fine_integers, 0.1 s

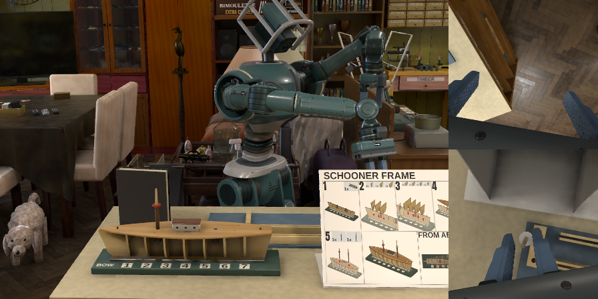R 643 -326 188, 33 -19 -92, -51 -86 0, 24. L 405 101 317, 0 0 -100, 0 100 0, 110. Base. Camera 1262 -1717 667, -63 74 -25, 76 65 -2
64259,-32633,18810,28796,-7950,5743,2375,40456,10065,31746,-28,31407,-9,11000,0,0,0

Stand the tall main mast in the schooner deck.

64258,-32632,16810,28792,-7955,5757,2375,40458,10056,31747,-28,31407,-7,11000,6,-1,0
